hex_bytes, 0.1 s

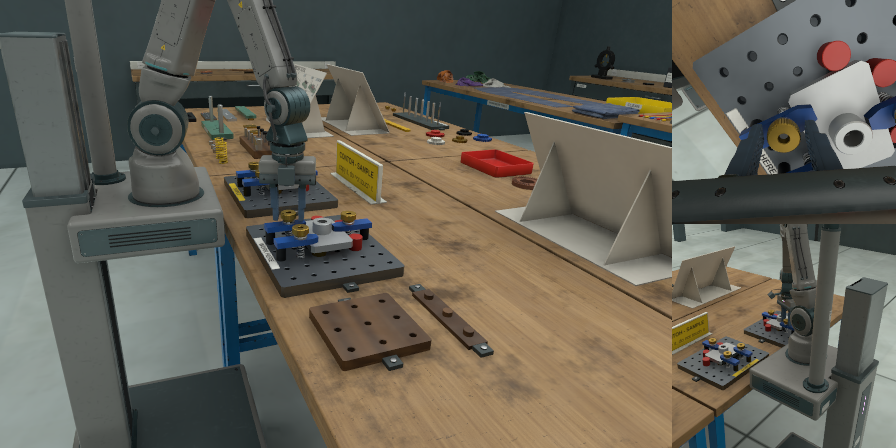R -87 376 944, 1 100 0, 100 -1 0, 42. Base. Camera 460, 1 39 92, 100 -3 0

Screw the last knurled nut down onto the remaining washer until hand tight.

7FD7FC7FF8017FE7E1FBA800800800
